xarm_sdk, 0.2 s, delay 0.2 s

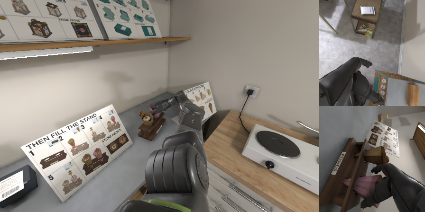R 209 -825 135, 58 -43 -70, 61 79 2, 93, tips 15 -6 125, 23 100 125, 7 104 124, -10 40 66, -22 39 59. L 368 410 322, 50 -56 -66, -3 -77 64, 96, tips 15 12 123, 23 -104 125, 7 -106 126, -10 -41 66, -21 -39 60. Base. Head -76 31. Camera 9 -90 652, 20 -83 -52, -97 -24 0
right.set_servo_cartesian([208.9, -824.7, 135.1, 178.0, 45.9, 140.8])
right.set_gripper_position(821)
right.move_thumb(14.9, -6.1, 124.7)
right.move_index(23.4, 99.7, 125.5)
right.move_middle(6.8, 103.7, 124.5)
right.move_ring(-9.9, 40.4, 65.6)
right.move_little(-21.8, 39.4, 58.7)
left.set_servo_cartesian([367.6, 410.4, 321.7, 136.1, -23.5, 18.9])
left.set_gripper_position(850)
left.move_thumb(15.3, 12.1, 123.0)
left.move_index(23.4, -104.4, 124.8)
left.move_middle(6.8, -106.4, 125.6)
left.move_ring(-9.8, -40.6, 66.4)
left.move_little(-21.4, -38.9, 59.8)
base.move(0.0, 0.0, 0.0)
head.move(-76.2, 31.4)

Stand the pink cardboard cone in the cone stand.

right.set_servo_cartesian([205.4, -820.4, 144.1, 178.4, 45.9, 141.1])
right.set_gripper_position(820)
right.move_thumb(14.8, -6.1, 124.5)
right.move_index(23.3, 99.3, 125.3)
right.move_middle(7.2, 102.9, 124.7)
right.move_ring(-9.9, 40.8, 65.5)
right.move_little(-20.8, 39.5, 59.5)
left.set_servo_cartesian([367.9, 410.6, 321.6, 136.1, -23.4, 18.9])
left.move_thumb(15.4, 11.8, 123.3)
left.move_index(23.9, -105.7, 124.3)
left.move_middle(6.8, -106.5, 125.6)
left.move_ring(-9.8, -40.6, 65.9)
left.move_little(-21.4, -38.9, 59.6)
base.move(-0.2, 0.0, 0.0)
